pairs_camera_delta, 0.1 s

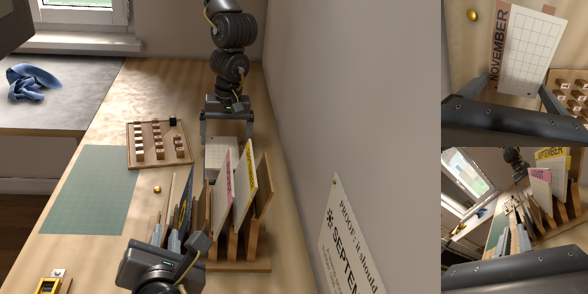R -87 140 631, -8 -32 94, 91 36 20, 16. L 13 -19 1042, -4 84 54, -100 -2 -4, 104. Base. Camera 602, 4 -84 -54

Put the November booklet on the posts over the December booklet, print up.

R: position x=-5 y=+21 z=+18 rotation rx=-1.8 ry=+1.3 rz=-5.9 | L: position x=+0 y=+0 z=+0 rotation rx=-0.1 ry=-0.1 rz=-0.1 grip=-14 | base forward=+0 left=+0 turn_left=+0.0
